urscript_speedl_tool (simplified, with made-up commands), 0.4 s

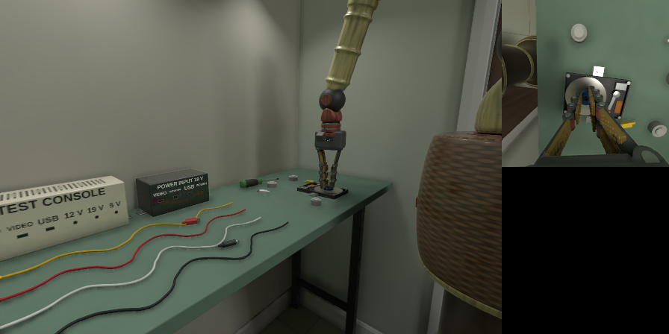R 265 222 819, 0 100 0, -81 0 59, 14. Camera 1083, 0 19 98, 100 2 0

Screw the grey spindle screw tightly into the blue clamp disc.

speedl(in_tool([-0.005, -0.011, -0.001, -0.01, 0.00, -2.13]), a=5)
rq_move(228)
